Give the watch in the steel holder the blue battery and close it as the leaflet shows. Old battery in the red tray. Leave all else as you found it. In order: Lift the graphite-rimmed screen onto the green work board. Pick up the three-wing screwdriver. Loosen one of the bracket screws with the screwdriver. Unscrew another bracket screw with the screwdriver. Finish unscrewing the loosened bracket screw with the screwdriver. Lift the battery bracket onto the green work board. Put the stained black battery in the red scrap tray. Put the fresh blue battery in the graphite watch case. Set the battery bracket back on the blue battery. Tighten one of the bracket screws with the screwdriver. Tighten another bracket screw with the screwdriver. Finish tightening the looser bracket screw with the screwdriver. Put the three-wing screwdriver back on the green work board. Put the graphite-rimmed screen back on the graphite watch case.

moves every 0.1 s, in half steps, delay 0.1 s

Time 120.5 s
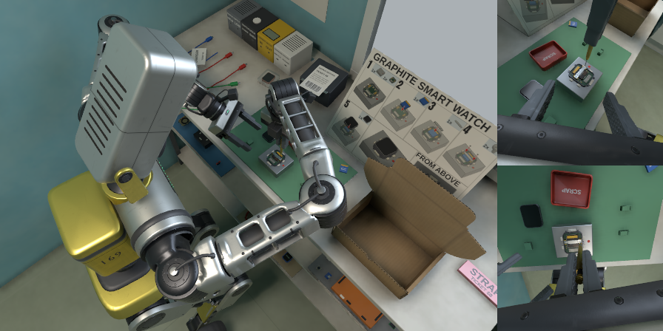C560 R510729398501600501576500436008e525672327 L491735407573562471463501407070e394685465

R514436464 L500500500497498501497
R525448439 L504500500493484505500
R533466418 L512500499486468509494e530506502
R539476408 L517500498479450514500
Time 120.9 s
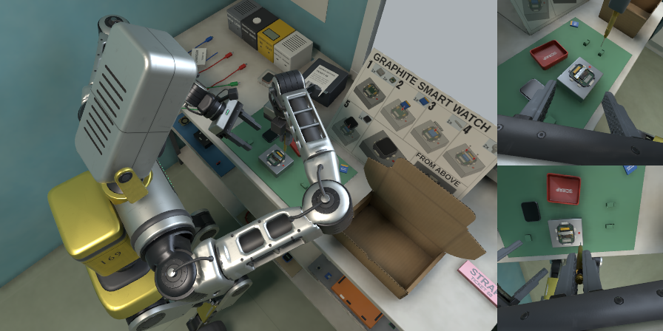C560 R513717391501600501576500436008e527666319 L491735407574562473467498406067e395685465

R537476407 L521500499475436518494
R537478407 L520500501471430521500
R537478407 L520500501471428521494
R538476405 L519500498471428521500
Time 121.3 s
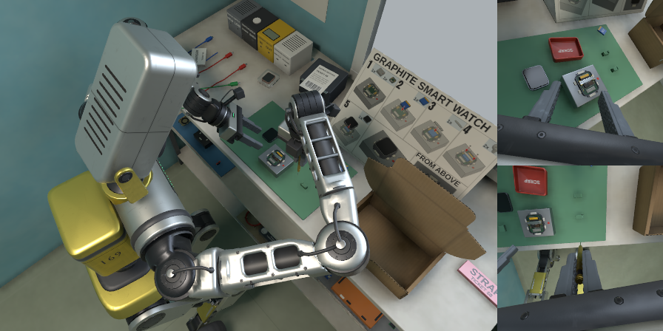C560 R521712371501600502576500435008e531666299 L495735407573568493511479403055e409688464

R539476408e490498414 L517500498471428521494e592498478
R536478413 L515502497471428521500e587496471
R532480420 L515502497472428519494e576500472
R524484440 L513500496471428521500e568502468
